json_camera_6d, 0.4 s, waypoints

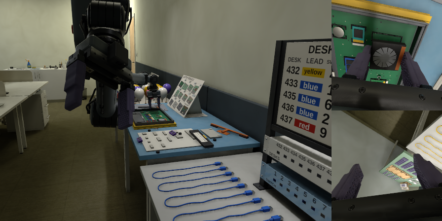R -103 2 394, 8 88 -46, 60 33 73, 94. L -84 -28 1820, 5 96 26, 96 -12 25, 55. Base. Camera 490, 1 -97 -25
{"right": {"position": [-0.103, 0.002, 0.394], "rotation": [-0.794, 0.334, 0.508, 0.603, 0.329, 0.727], "gripper": 0.094}, "left": {"position": [-0.084, -0.028, 1.820], "rotation": [-0.270, -0.240, 0.932, 0.962, -0.116, 0.248], "gripper": 0.055}, "base": [0.000, 0.000, 0.000]}

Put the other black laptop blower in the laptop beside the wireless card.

{"right": {"position": [-0.103, 0.002, 0.393], "rotation": [-0.794, 0.335, 0.507, 0.603, 0.330, 0.726], "gripper": 0.094}, "left": {"position": [-0.085, -0.023, 1.820], "rotation": [-0.276, -0.242, 0.930, 0.960, -0.119, 0.253], "gripper": 0.046}, "base": [0.000, 0.000, 0.000]}
